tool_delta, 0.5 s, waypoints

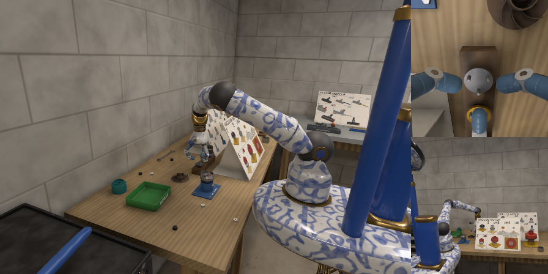R -15 489 1082, 1 100 0, -61 1 80, 42, tips 0 -29 132, 25 14 132, -25 14 132. Base. Camera 1416, 1 32 95, 100 -3 0

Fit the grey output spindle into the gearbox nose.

R500501519500500500501t500500500i500500500m500500500 B500500500
